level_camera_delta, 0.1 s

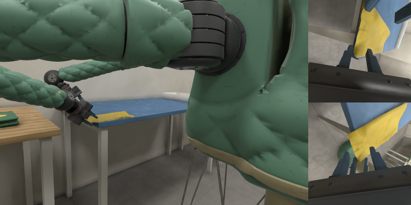R -374 186 914, 62 77 16, 58 -59 56, 49. L -305 229 865, 33 58 74, 44 -79 42, 33. Base. Camera 1040, 1 14 99, 100 -4 0

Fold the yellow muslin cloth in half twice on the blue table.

R500500500 L501496501 B500500500
